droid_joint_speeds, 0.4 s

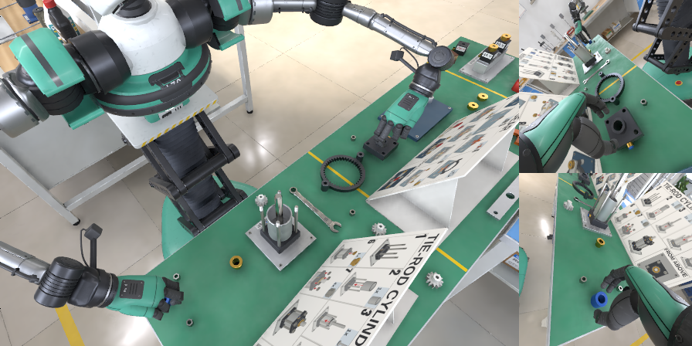R joints 85 86 -97 113 105 -41 -39, 431 -298 33, -2 0 -100, 60 80 -1, 41, tips 15 19 124, 24 75 125, 6 74 125, -10 40 66, -21 39 60. L joints 73 67 -71 67 120 -85 -95, 491 407 65, 0 0 -100, 0 100 0, 50, tips 15 -14 124, 23 -79 125, 6 -79 126, -10 -40 66, -21 -39 59. Torso joints 234. Base. Camera 756 -223 733, -50 34 -80, 65 76 -8

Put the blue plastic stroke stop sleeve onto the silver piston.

[-0.04, -0.03, -0.02, -0.04, 0.00, 0.05, -0.03, 0.71, 0.000, 0.011, 0.000, 0.000, -0.012, 0.000, 0.000, -0.014, 0.000, 0.000, 0.000, 0.000, 0.000, 0.000, 0.000, 0.00, 0.00, 0.00, -0.01, 0.00, 0.00, 0.00, 0.48, 0.000, 0.000, 0.000, 0.000, 0.000, 0.000, 0.000, 0.000, 0.000, 0.000, 0.000, 0.000, 0.000, 0.000, 0.000, 0.000, 0.000, 0.000, 0.000]
